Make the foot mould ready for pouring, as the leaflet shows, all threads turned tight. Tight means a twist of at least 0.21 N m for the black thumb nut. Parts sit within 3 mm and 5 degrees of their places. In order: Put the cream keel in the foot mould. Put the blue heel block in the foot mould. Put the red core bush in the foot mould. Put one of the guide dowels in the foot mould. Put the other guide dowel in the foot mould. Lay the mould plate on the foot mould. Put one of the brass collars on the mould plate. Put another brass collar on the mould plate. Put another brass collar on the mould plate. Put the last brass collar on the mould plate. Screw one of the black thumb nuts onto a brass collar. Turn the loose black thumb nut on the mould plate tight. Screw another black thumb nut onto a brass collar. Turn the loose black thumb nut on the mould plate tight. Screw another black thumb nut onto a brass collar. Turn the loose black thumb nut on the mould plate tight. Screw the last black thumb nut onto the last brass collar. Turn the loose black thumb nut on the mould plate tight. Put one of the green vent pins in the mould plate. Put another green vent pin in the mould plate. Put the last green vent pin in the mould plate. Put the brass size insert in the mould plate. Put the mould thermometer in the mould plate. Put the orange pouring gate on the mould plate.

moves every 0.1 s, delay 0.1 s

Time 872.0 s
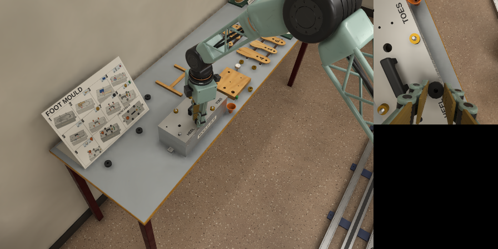C551 R516760463500600500530500405030e572592400

R500500500500542500500
R500500500500541500500
R500500500500539500500
R500500500500533500500
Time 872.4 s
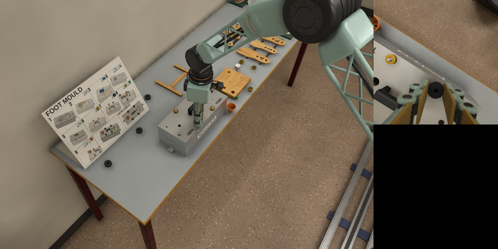C551 R516760463500600500478500402030e572592400

R500500500500525500500
R500500500500516500510
R500500500500508500509
hold
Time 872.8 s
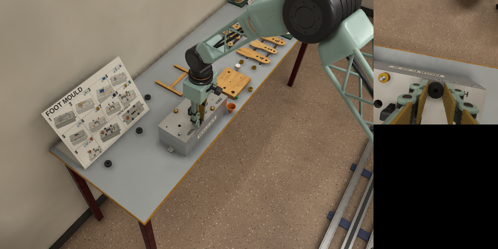C551 R516760463500600500442500418030e572592400

hold
hold
hold
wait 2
R500500500500483500500
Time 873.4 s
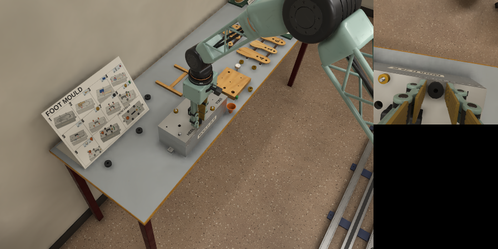C551 R516760463500600500442500419039e572592400

R500500500500466500500
R500500500500457500500
R500500500500457500500
R500500500500457500500
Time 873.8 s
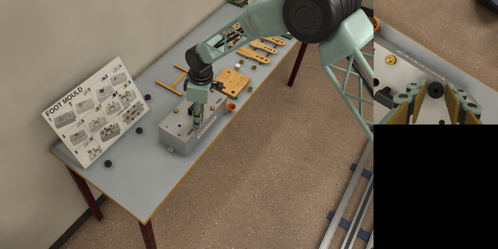C551 R516760463500600500484500401039e572592400

R500500500499457500500
R500500500499457500500
R500500500500457500500
R500500500500458500500
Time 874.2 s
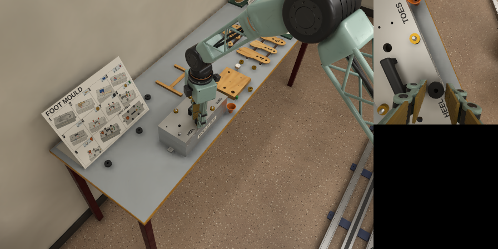C551 R516760463500600500544500410039e572592401

R500500500500458500500
R500500500500458500500
R501500500500457500500
R500500500500457500500
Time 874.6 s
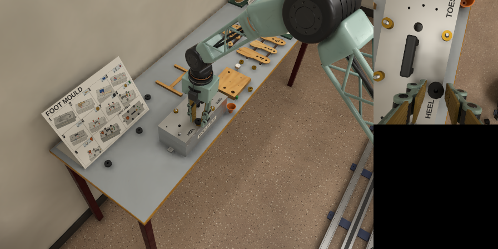C551 R516760463500600500583500445039e572592400

R500501500500457500500
R500500500500458500500
R500499500500458500500
R500500500500457500500
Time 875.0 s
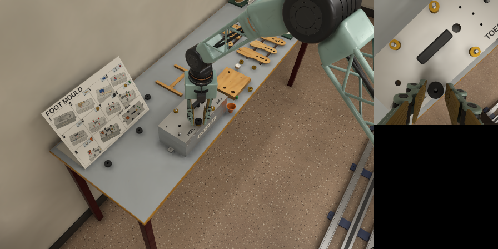C551 R516760463500600500599500510039e572592400

R500500500500457500500
R500500500500457500500
R500500500500458500500
R500500500500458500500
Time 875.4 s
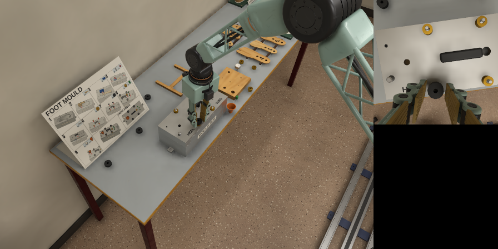C551 R516760463500600500575500566039e572592400

R500500500500458500500
R500500500500457500500
R500500500500457500500
R500500500500457500500
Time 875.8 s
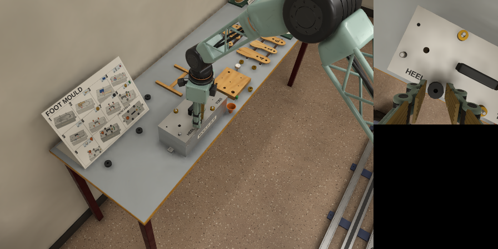C551 R516760463500600500524500597039e572592400

R500500500500458500500
R500500500500458500500
R500500500500457500500
R500500500500457500500
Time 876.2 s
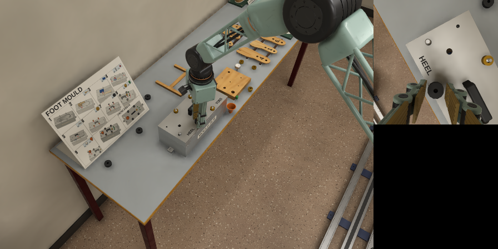C551 R516760463500600500464500593039e572592400

R500500500500457500500
R500500500500458500500
R500500500500458500500
R500500500500457500500
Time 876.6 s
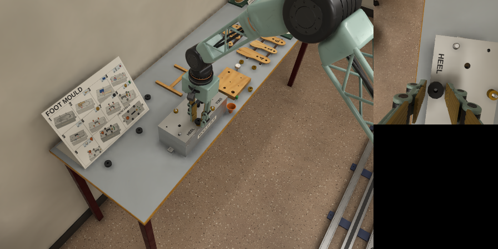C551 R516760463500600500421500562039e572592400

R500500500500457500500
R500500500500457500500
R500500500500458500500
R500500500500461500500
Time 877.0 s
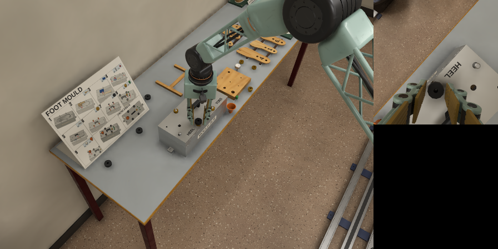C551 R516760463500600500400500497039e572592400

R500500500500466500500
R500500500500479500500
hold
hold
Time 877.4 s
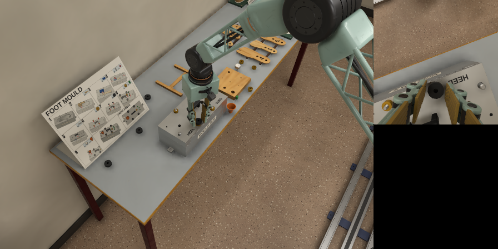C551 R516760463500600500409500459039e572592400

hold
R500500500500500500481
hold
hold
hold
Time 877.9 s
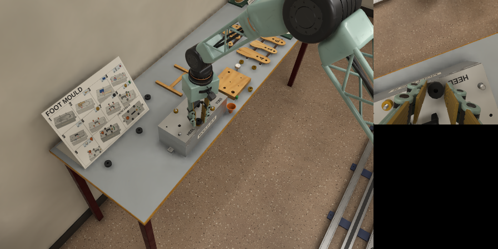C551 R516760463500600500409500459032e572592400

hold
hold
R500500500500509500500
R500500500500525500500
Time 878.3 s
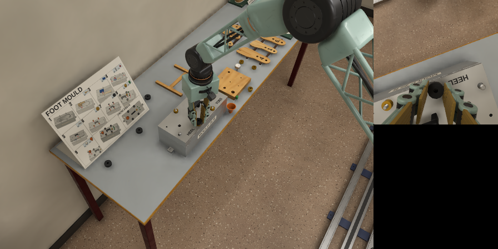C551 R516760463500600500409500459030e572592400

R500500500500537500500
R500500500500541500500
R500500500500542500500
R500500500500542500500
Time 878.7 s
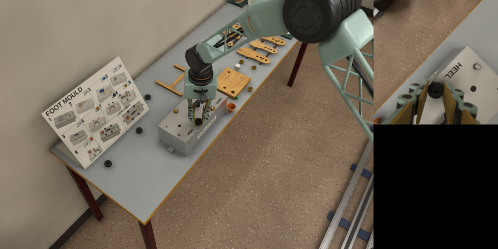C551 R516760463500600500400500510030e572592400

R500500500500542500500
R500500500500542500500
R500500500500542500500
R500500500500542500500
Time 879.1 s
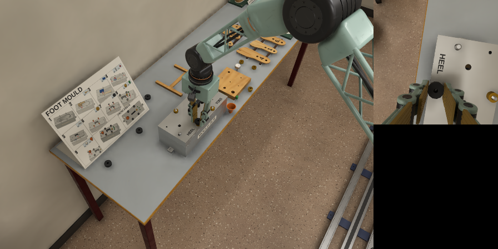C551 R516760463500600500419500558030e572592400

R500500500500543500500
R500500500500543500500
R500500500500542500500
R500500500500542500500
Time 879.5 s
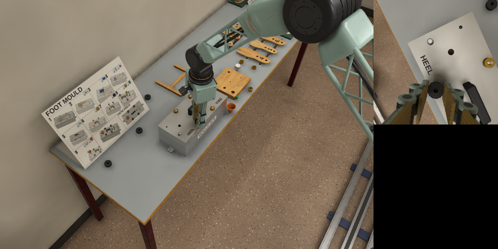C551 R516760463500600500474500597030e572592401

R500500500500542500500
R500500500500542500500
R500500500500542500500
R500500500500542500500
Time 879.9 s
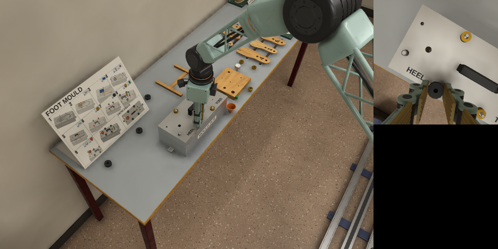C551 R516760463500600500533500594030e572592401

R500500500500542500500
R500500500500542500500
R500500500500543500500
R500500500500543500500
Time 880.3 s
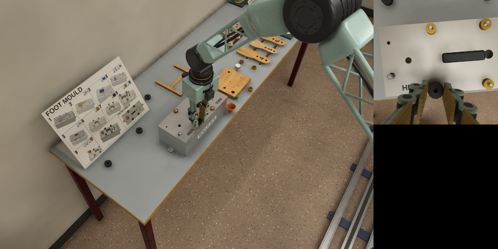C551 R516760463500600500581500559030e572592400

R500500500500542500500
R500500500500542500500
R500500500500542500500
R500500500500542500500
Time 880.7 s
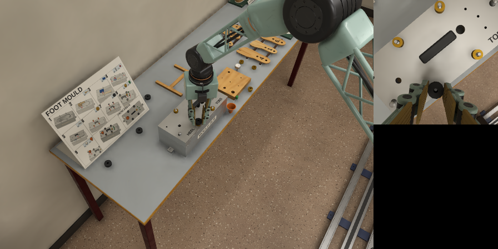C551 R516760463500600500600500502030e572592400

R500500500500542500500
R500500500500542500500
R500500500500542500500
R500500500500543500500
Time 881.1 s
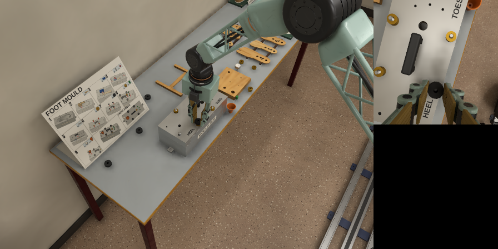C551 R516760463500600500584500445030e572592400

R500500500500543500500
R500500500500542500500
R500500500500542500500
R500500500500542500500
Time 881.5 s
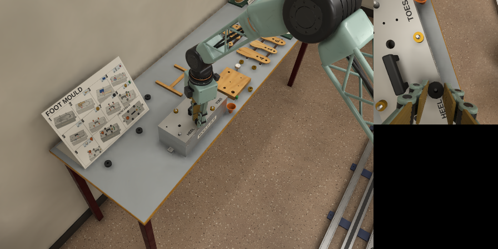C551 R516760463500600500537500407030e572592400

R500500500500542500500
R500500500500542500500
R500500500500540500500
R500500500500537500500
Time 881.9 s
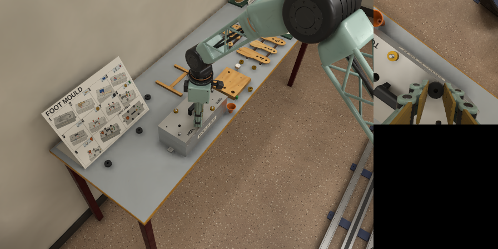C551 R516760463500600500478500402030e572592400

R500500500500529500500
R500500500500521500510
R500500500500512500509
hold
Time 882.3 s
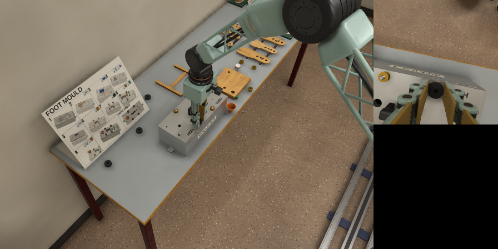C551 R516760463500600500443500418033e572592400

hold
hold
hold
R500500500500482500500
R500500500500465500500
